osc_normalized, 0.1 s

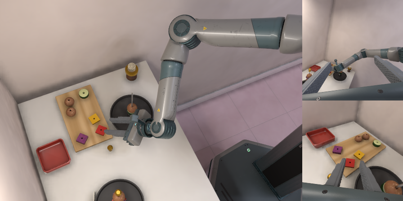R 679 -475 85, 49 -60 -63, -77 -64 1, 42. L 429 96 524, 12 -99 -7, -91 -14 38, 128. Camera 859 -3 1285, -28 -37 -89, -86 50 6

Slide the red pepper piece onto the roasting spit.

[0.001, 0.000, 0.000, 0.000, 0.000, 0.000, 0.35, 0.001, 0.000, 0.000, 0.000, 0.000, 0.000, -1.00]
